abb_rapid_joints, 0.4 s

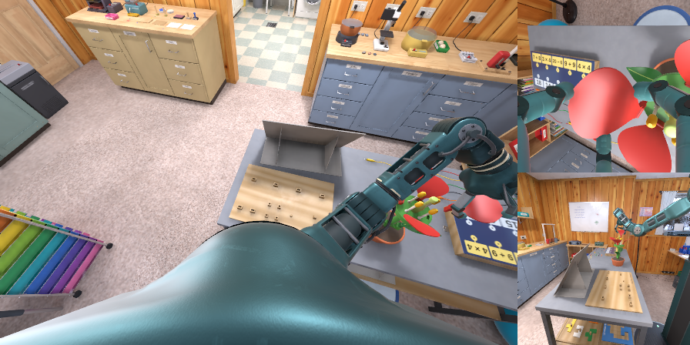R joints 52 51 78 -65 -90 -123, 300 -561 362, -22 -47 -86, 59 63 -50, 71, tips 0 -44 152, 38 22 152, -38 22 152. Torso joints 799. Base. Camera 99 1 819, 53 2 -85, 3 -100 0
MoveAbsJ [52.4,51.3,77.6,-64.7,-90.0,-123.5], vmax, fine, tool0;
g_MoveTo 70.8;
Set_thumb [0.0,-43.7,152.2];
Set_index [37.8,21.8,152.2];
Set_middle [-37.9,21.9,152.1];
Set_torso [798.8];
Set_base [0.0,0.0,0.0];

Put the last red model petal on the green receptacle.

MoveAbsJ [52.4,47.6,73.1,-65.5,-87.5,-115.5], vmax, fine, tool0;
g_MoveTo 56.3;
Set_thumb [0.0,-30.7,149.4];
Set_index [21.9,10.9,148.2];
Set_middle [-21.2,12.6,148.1];
